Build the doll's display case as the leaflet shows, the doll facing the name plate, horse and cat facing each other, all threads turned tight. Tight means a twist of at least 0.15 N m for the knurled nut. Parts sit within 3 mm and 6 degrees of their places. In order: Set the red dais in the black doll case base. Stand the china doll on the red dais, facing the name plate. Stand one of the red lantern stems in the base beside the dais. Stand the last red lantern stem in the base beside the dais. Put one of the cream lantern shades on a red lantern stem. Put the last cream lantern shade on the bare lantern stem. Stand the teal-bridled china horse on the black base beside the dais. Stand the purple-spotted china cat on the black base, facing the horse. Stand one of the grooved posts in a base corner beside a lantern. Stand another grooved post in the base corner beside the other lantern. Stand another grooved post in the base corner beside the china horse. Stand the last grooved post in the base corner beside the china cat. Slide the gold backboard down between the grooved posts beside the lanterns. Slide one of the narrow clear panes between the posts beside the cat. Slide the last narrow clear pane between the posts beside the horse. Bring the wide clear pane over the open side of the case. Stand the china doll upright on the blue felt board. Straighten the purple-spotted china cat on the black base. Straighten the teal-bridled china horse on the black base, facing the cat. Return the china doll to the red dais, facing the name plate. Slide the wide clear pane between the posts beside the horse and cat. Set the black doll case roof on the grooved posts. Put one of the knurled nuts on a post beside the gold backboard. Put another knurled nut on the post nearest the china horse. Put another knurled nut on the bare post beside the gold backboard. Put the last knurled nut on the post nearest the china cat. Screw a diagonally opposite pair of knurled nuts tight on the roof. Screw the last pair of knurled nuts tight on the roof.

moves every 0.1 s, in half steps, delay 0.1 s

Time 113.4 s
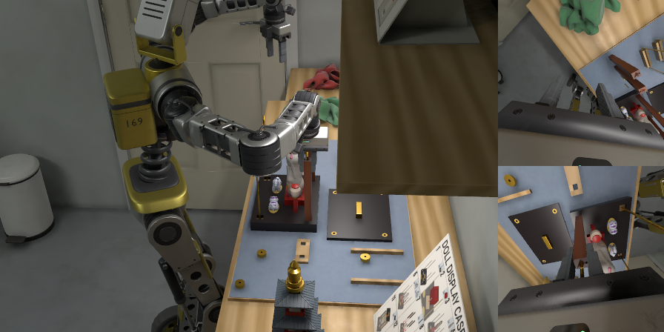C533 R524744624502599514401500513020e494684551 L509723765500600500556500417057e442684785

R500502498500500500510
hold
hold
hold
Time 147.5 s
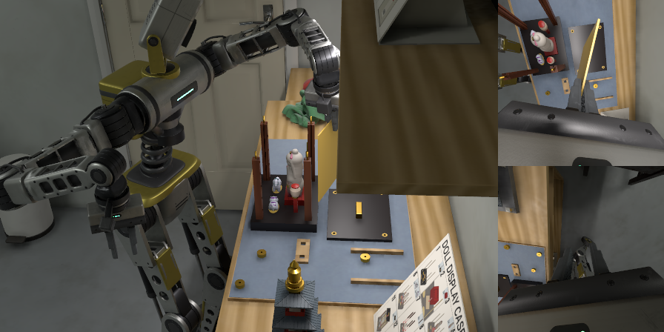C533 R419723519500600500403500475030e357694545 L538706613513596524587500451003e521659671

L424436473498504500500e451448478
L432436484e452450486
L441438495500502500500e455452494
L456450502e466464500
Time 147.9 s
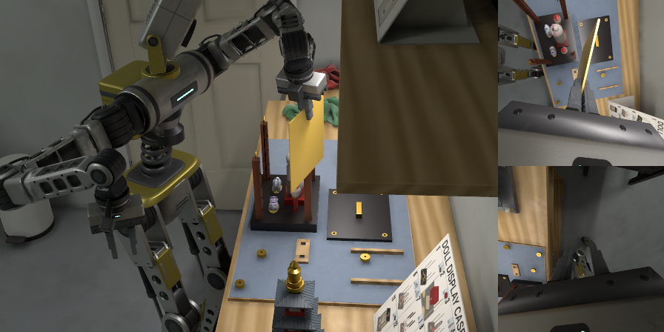C533 R419723519500600500403500475030e357694545 L522692607514596523586500449003e510648666

L470466504e480478503
L486484502
L496494501
hold
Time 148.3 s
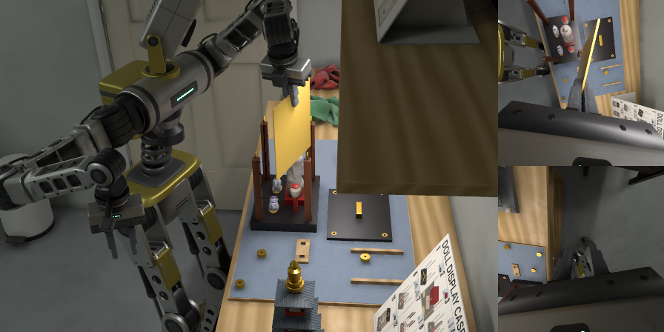C533 R419723519500600500403500475030e357694545 L515684607514596522586500448003e505643666

L500500500
B500500501
B500500509
B500500523
L502500502 B500500539
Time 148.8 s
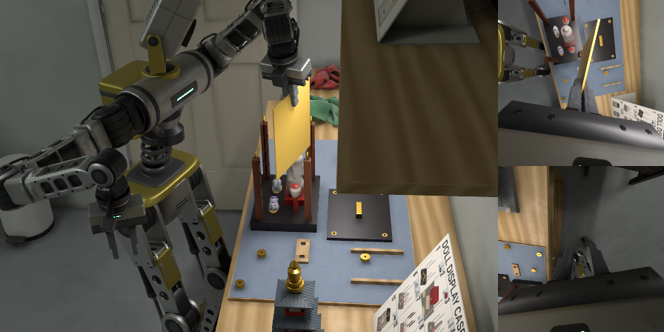C533 R420723519500600500404500474030e358694545 L515684608514596523586500449003e505643667

R504500501 B500500552
B500500561
L500500502 B500500566
B500500567
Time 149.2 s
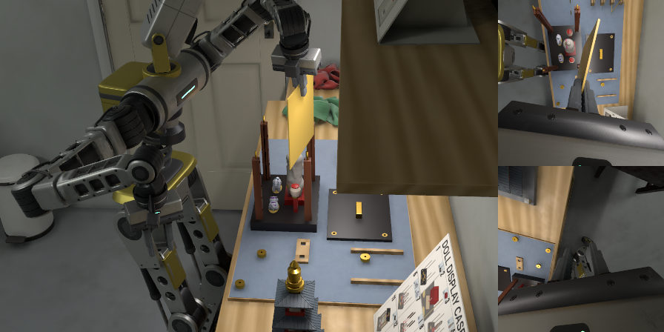C533 R442723520500600500409500460030e376694537 L522684623510596524593500463003e503643680

R500498500 B500500564
L500498500 B500500556
B500500544
B500500529
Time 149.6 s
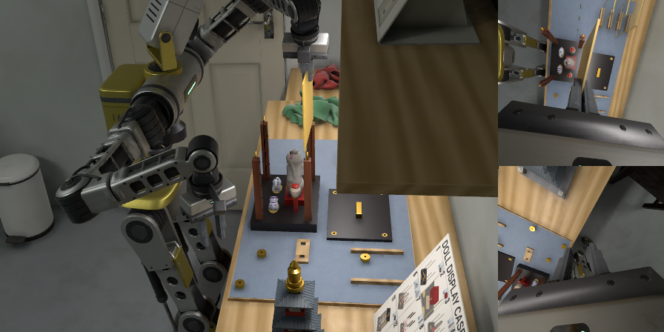C533 R468723527500600500418500443030e401694530 L527684644505596526598500481003e497643696

R498502498 B500500513
R496502499 L498498496
hold
L500500498
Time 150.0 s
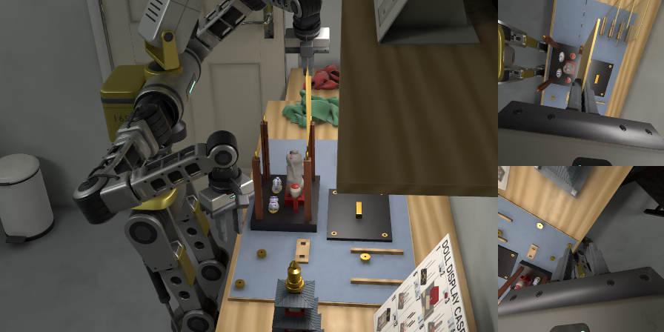C533 R475723530500600500421500438030e407694529 L527684649504596526599500487003e495643699

hold
hold
hold
L500514502
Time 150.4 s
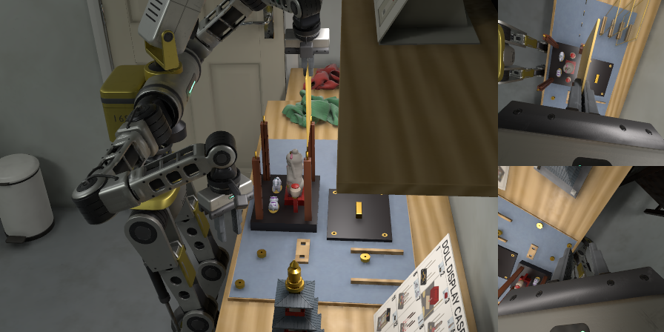C533 R475723530500600500421500438030e407694529 L527684649504596526599500487003e495643699

L500530502
L500534502
L500528500
L500516500
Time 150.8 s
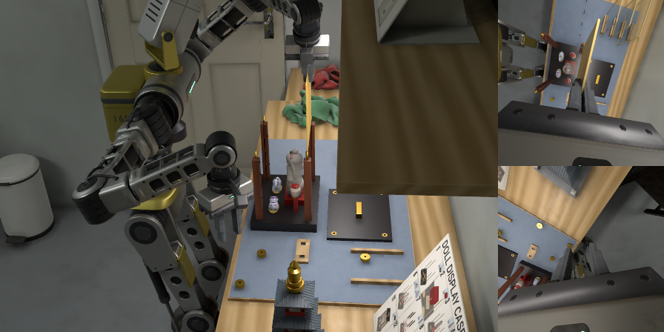C533 R475723530500600500421500438030e407694529 L527690649504596526599500487003e497644701

hold
hold
hold
L498510500
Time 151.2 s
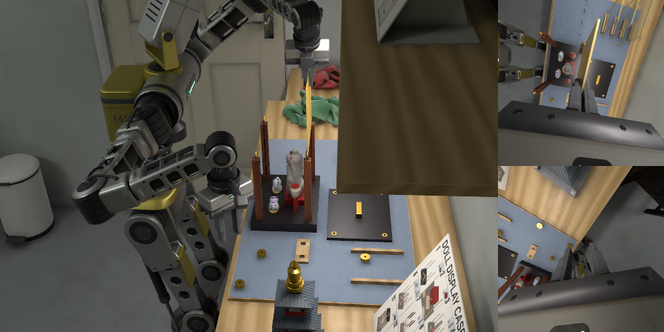C533 R475723530500600500421500438030e407694529 L527692649504596526599500487003e498645701

L498522500
L500516500
L500504500
hold
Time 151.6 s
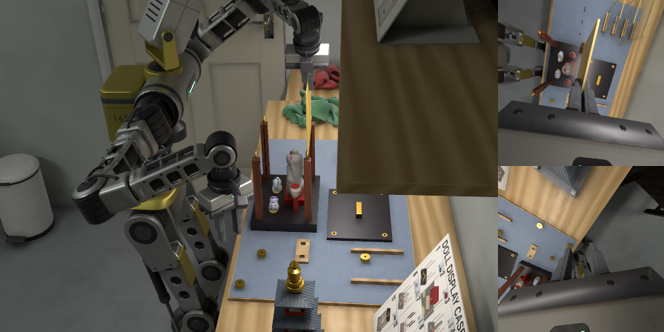C533 R475723530500600500421500438030e407694529 L527695649504596526599500487003e498646702

hold
L500526500e502504504
L500556500e511512507
L500574500e517522506
L502582500e519528504
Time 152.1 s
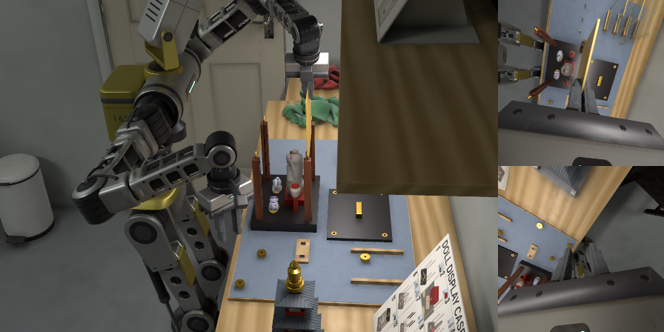C533 R475723530500600500421500438030e407694529 L527706649504596526599500487003e501649703

L500586500e520530501
L500584500e520530499
L500584500e518532498
L500584500e518534496
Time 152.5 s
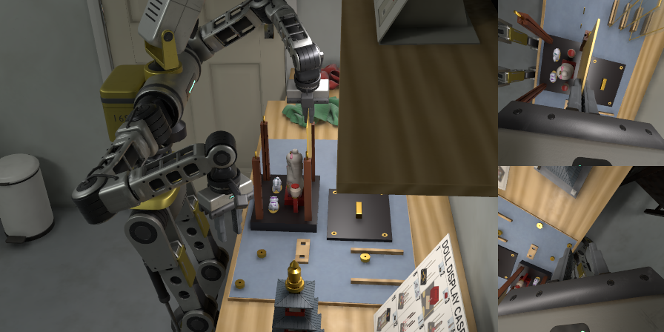C533 R475723530500600500421500438030e407694529 L527722649504596526599500487003e504654703

L500576500e515534494
L500564500e513530494
L500546500e509522495
L498530500e505514495
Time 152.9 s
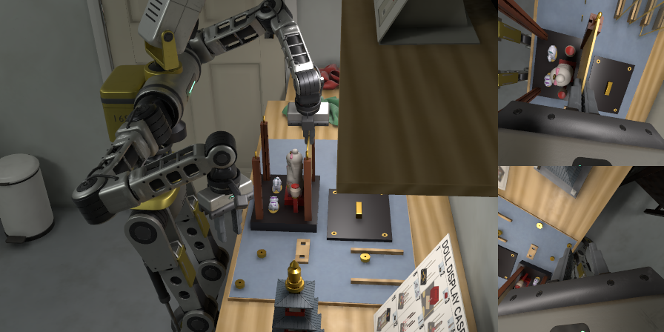C533 R475723530500600500421500438030e407694529 L527739649504596526599500487003e508662701

L498524500e504510498
L500522500e504510498
L500512500e502506498
hold
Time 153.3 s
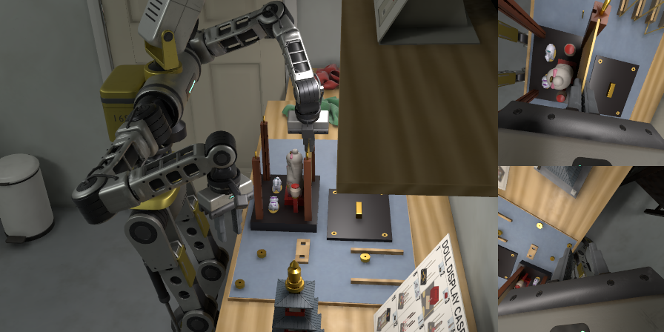C533 R475723530500600500421500438030e407694529 L527744649504596526599500487003e509665700

hold
L500502500500500500513
hold
hold
hold
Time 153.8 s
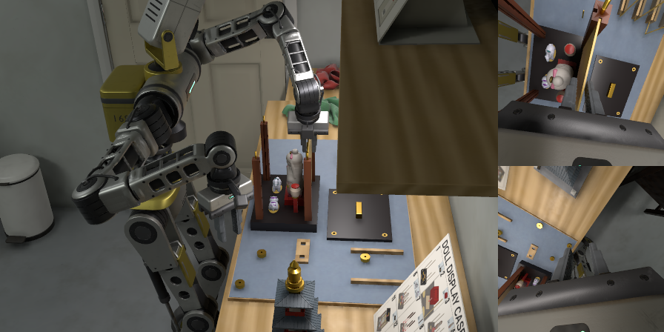C533 R475723530500600500421500438030e407694529 L527744649504596526599500487016e509665700

hold
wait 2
L500468500
L502438502
L507430509e488466516
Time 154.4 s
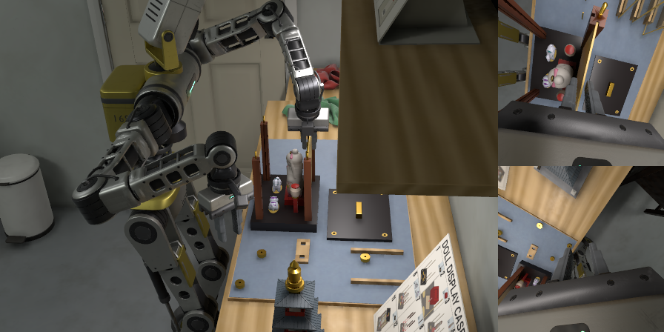C533 R475723530500600500421500438030e407694529 L527739649504596526599500487016e508664701

L519436520498500500503e489468522
L535442538
L547450557
L555462570
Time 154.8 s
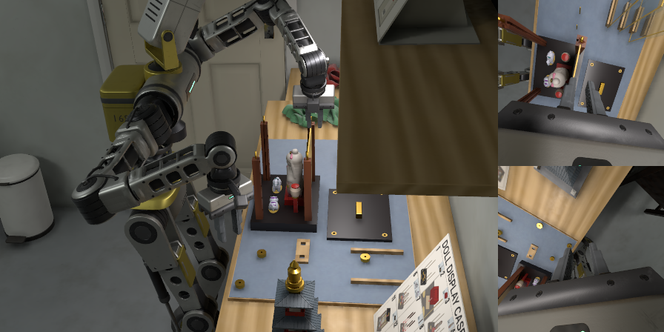C533 R475723530500600500421500438030e407694529 L533725656504597525599500487019e506657707

L560476575
L562486577e499502542
L562496579502500500503e499504538
L560502579e501512538
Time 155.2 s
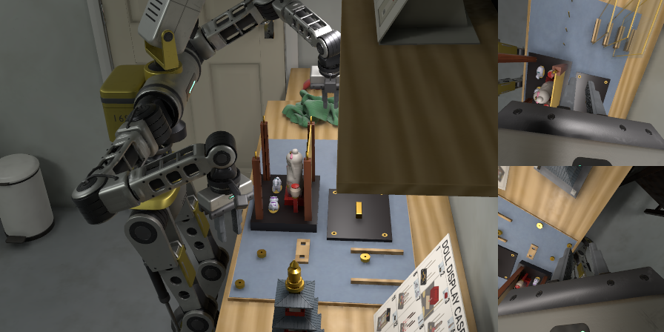C533 R475723530500600500421500438030e407694529 L546720672503597525599500487019e506657718

L558508579e503518536
L558516579e504522532
L558522577e505524528
L556530576e507528523
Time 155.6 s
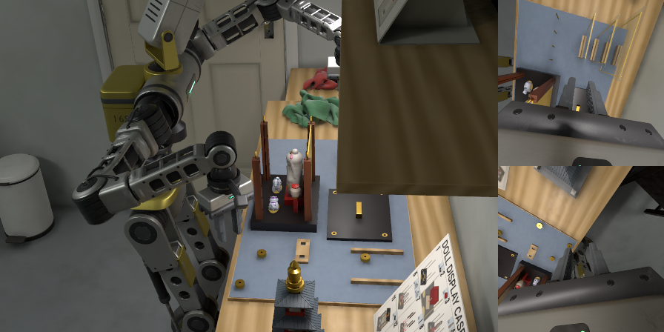C533 R475723530500600500421500438030e407694529 L560723690503597525599500487022e507661726

L552540574500500500503e508532519
L547548571e508534517
L542554565
L533552550
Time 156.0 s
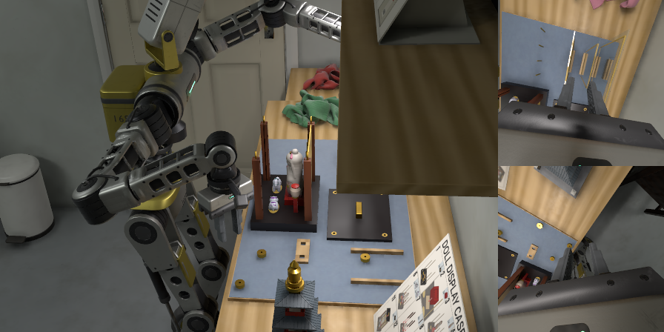C533 R475723530500600500421500438030e407694529 L571732706503597525599500487025e508668730

L523544535
L512524519
hold
hold
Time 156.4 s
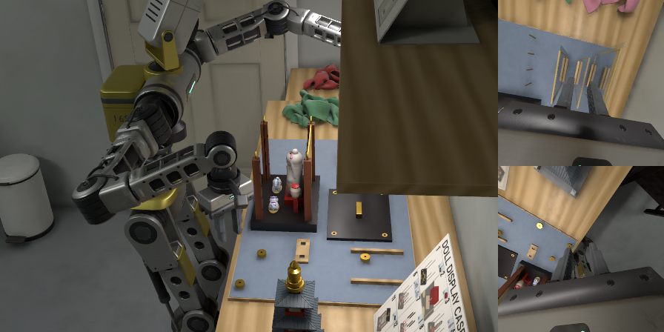C533 R475723530500600500421500438030e407694529 L575740713503597525599500487025e510674731

hold
L500500500
hold
L504504499500500502500
L508510497501500506500
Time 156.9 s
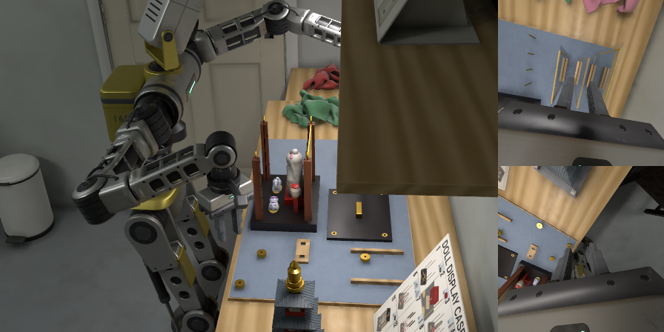C533 R475723530500600500421500438030e407694529 L575740713503597525599501487025e510675731

L507520495501500506500
L504534498
L500542500
L500542500500500500500
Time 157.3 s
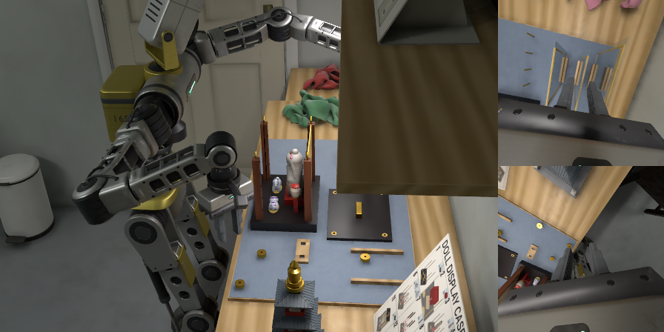C533 R475723530500600500421500438030e407694529 L576746712500597526599503487025e512678728

L500532500
L500514500
hold
hold
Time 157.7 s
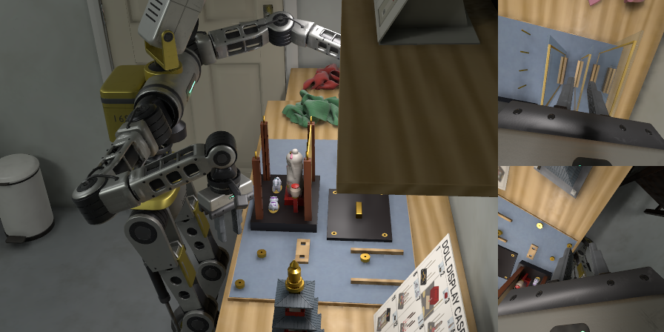C533 R475723530500600500421500438030e407694529 L576751712500597526599504487025e512682728

L500500500500500500475
hold
hold
L500500500
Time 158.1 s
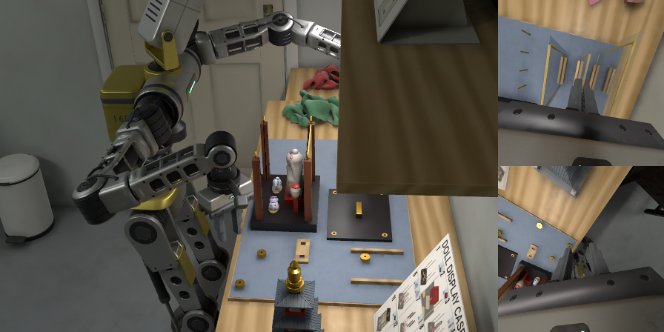C533 R475723530500600500421500438030e407694529 L576751712500597526599504487002e512682728

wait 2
L500470500
L500444500500502500500
L502442498500514500500
L501454494500526500500
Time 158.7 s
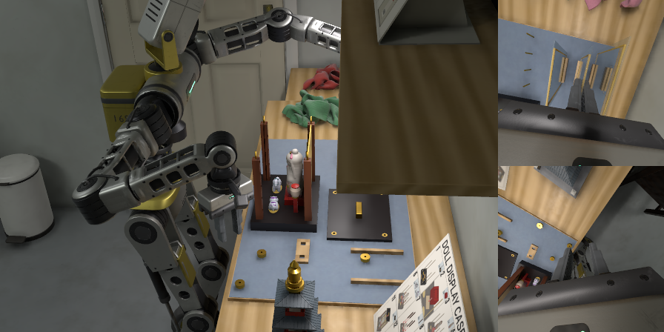C533 R475723530500600500421500438030e407694529 L576743712501597526599503485002e512679728

L500454488500532500500
L500452482500534498500
L498452468500534498500
L496454450500534500500
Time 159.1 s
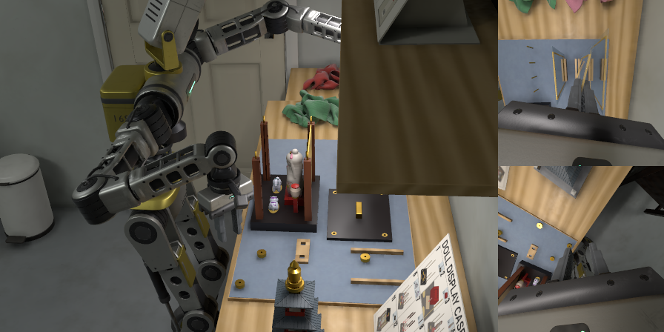C533 R475723530500600500421500438030e407694529 L576732708509597524591503458002e510672731

L489458427500530500500
L483462411502526498500
L476464406503522496500e499472458
L470464407505520495500e494468456
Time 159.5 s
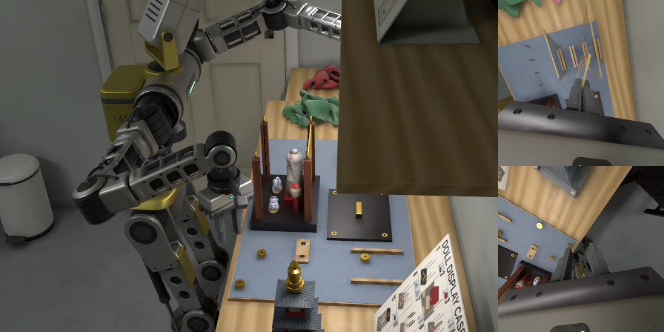C533 R475723530500600500421500438030e407694529 L573724692514596523581502441002e510668726

L463462412505520495500e493468461
L457456419505522495500e490468467
L451450428505522495500e485466474
L447444432503522496500e481462478
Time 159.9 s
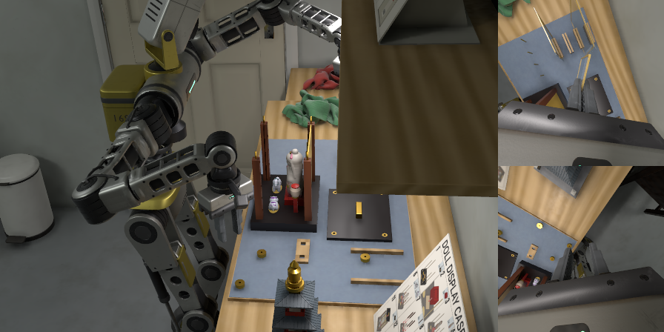C533 R475723530500600500421500438030e407694529 L565715673522594525570502429002e508661717

L444438441501524496500
L441432449500524498500
L438430455500524500500
L436428460500524500500
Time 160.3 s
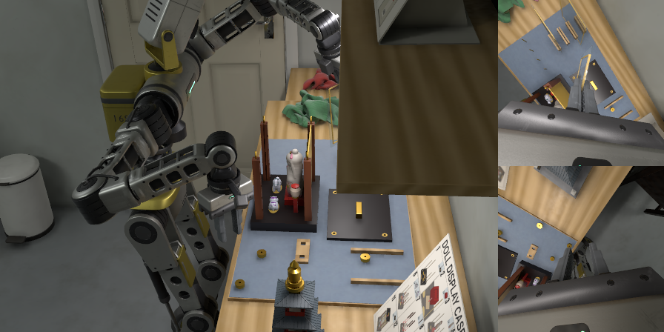C533 R475723530500600500421500438030e407694529 L552701661529593521557501418002e504653714

L437426464498526502500e471460498
L435426468497526504500e469462498
L432426470497526504500e473468497
L432428470497526504500e473470495
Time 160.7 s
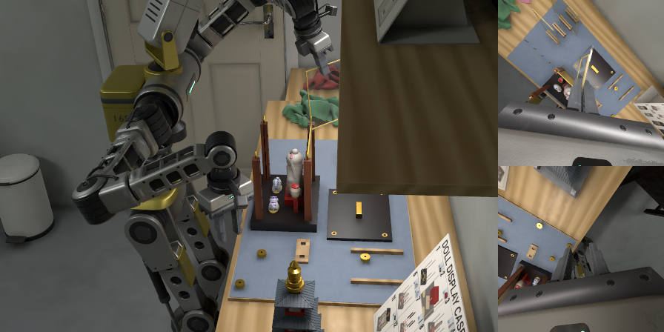C533 R475723530500600500421500438030e407694529 L537685653531594514539501408002e498644713

L428432473497526506500
L426440473499526506500
L433460478499526506500
L443484483499522506500
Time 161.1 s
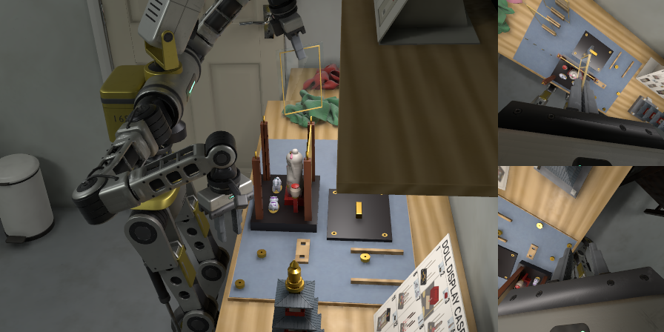C533 R475723530500600500421500438030e408694529 L521671647529596506520500402002e492638712

L460516487499516506500e499498508
L473544491499510504500
L485558496498506502500
L496560499
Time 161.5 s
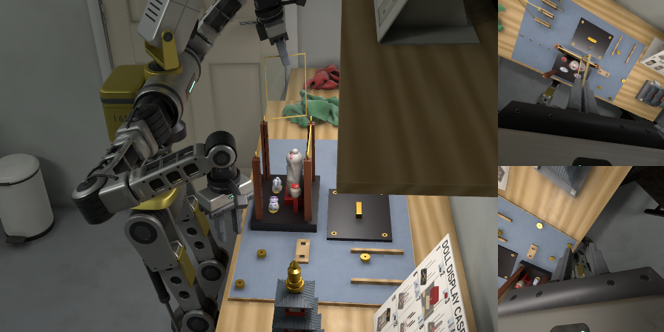C533 R475723530500600500421500438030e407694529 L513676644526597502508500400002e492638713

L500538500
L500512500
hold
hold
B500500499
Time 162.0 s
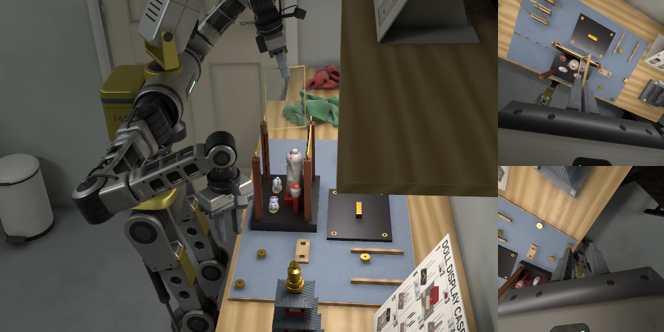C533 R475723530500600500421500438030e407694529 L512683644526597502508500400002e495641715

B500500489
B500500472
R498500498 B500500456
B500500447
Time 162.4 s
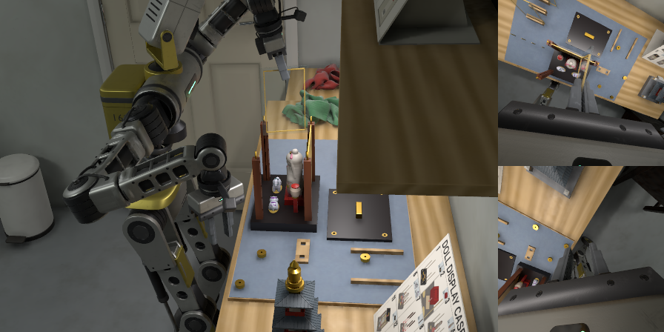C533 R467723527500600500418500443030e402694530 L512683639525597500502500400002e497641712

R498500498 L498500498 B500500448
B500500457
B500500473
R502500502
